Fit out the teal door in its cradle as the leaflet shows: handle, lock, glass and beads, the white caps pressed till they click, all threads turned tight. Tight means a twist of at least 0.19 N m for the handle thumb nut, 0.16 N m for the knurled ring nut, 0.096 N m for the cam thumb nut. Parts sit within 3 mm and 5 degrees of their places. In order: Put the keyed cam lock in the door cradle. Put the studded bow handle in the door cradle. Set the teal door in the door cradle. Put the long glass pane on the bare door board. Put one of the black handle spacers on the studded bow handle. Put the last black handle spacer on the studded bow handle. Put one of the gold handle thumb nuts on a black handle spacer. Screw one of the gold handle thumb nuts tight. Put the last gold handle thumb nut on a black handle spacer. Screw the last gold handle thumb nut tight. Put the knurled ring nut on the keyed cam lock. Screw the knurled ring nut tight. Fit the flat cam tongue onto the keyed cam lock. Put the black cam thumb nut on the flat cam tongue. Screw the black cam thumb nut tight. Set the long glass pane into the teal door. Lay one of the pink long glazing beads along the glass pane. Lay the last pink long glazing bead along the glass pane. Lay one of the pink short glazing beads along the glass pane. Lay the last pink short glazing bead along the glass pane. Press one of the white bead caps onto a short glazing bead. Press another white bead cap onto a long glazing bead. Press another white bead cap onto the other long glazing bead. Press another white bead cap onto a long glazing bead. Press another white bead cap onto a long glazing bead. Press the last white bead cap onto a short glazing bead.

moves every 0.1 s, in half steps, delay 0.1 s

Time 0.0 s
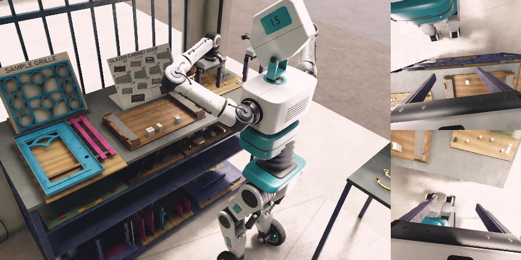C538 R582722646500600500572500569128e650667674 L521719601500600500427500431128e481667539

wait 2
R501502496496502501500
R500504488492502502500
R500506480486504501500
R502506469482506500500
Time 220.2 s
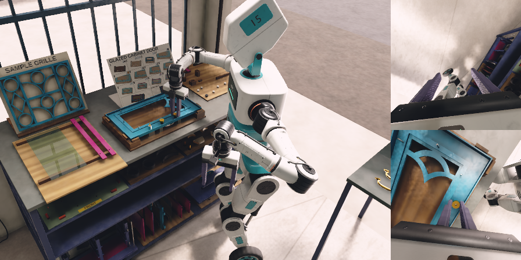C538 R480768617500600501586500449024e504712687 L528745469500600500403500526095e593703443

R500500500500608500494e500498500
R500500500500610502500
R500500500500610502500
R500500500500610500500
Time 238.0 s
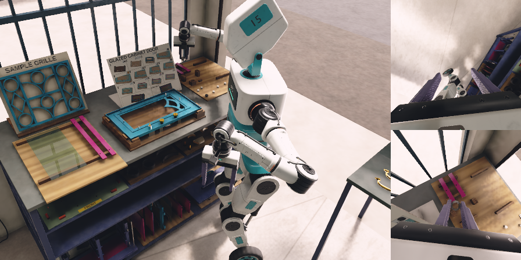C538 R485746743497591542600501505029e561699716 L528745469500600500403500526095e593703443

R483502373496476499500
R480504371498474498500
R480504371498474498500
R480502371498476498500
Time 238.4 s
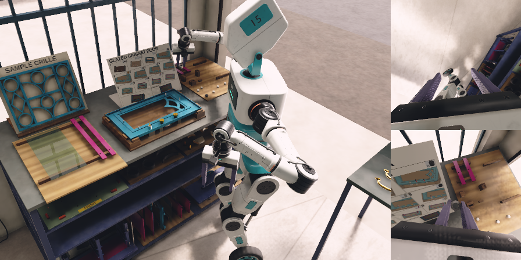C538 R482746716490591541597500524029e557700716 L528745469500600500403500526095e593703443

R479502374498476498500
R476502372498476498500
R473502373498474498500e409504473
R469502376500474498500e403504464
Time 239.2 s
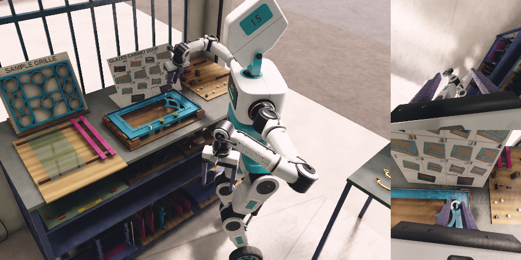C538 R470746662477591534582500557029e521700703 L528745469500600500403500526095e593703443

R454500383498476500500e431444428
R452498383498476500500e433464422
R452500383498474500500e436486415
R452502381498474500500e442496412
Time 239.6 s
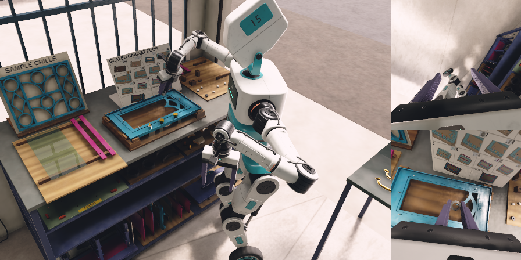C538 R460746636471591529570499571029e505689687 L528745469500600500403500526095e593703443

R454502381498474502500e449498410
R454504381498474502500e457498409
R454512385498476500500e466500411
R460532404498478500500
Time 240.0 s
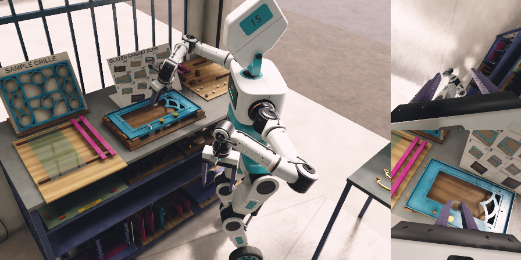C538 R450746610466591524555499583029e493688666 L528745469500600500403500526095e593703443

R471552428498480500500
R482554459496486503500
R492544481496492501500
R497526495498496500500
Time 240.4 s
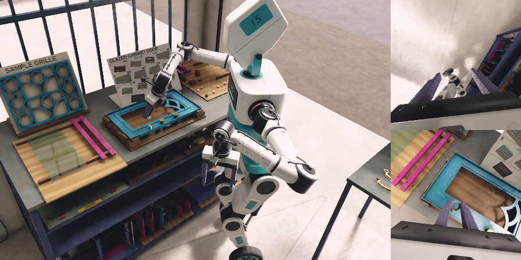C538 R443755594463591519544499590029e489692653 L528745469500600500403500526095e593703443

hold
hold
hold
hold
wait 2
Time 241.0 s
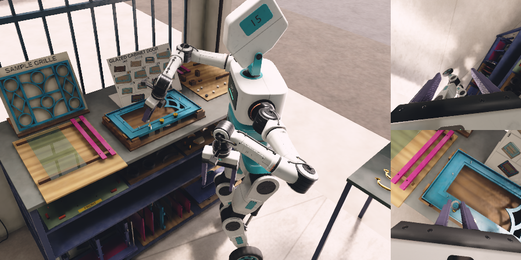C538 R443758593463591517542500591029e489694654 L528745469500600500403500526095e593703443

R502500500
R505500497
R507500496
R509502494
R509502494
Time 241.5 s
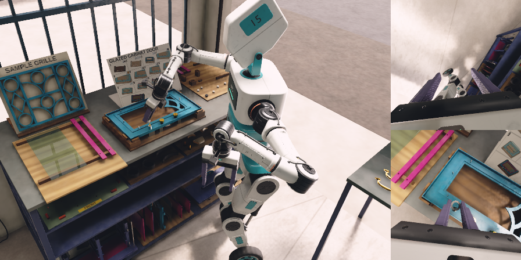C538 R444758592463591517542500591029e489694653 L528745469500600500403500526095e593703443

R509502496
R507502496
R507504496
R507504496
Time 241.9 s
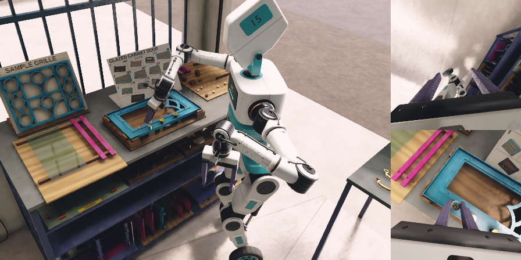C538 R446759591463591517542500591029e489694653 L528745469500600500403500526095e593703443

R504504497
R500506500
R500510500
R500510500
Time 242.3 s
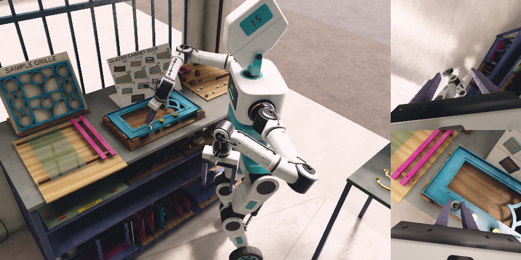C538 R447760591463591517542500591029e488695653 L528745469500600500403500526095e593703443

R500510500
R500510500
R500510500
R500510500
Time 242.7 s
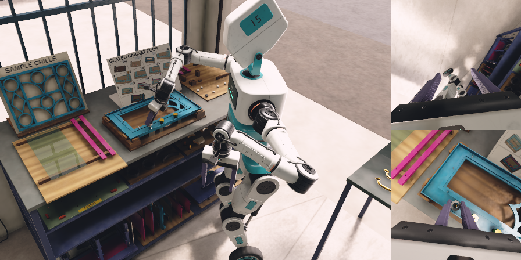C538 R447763591463591517542500591029e488696653 L528745469500600500403500526095e593703443

R500512500
R500512500
R500512500
R500510500
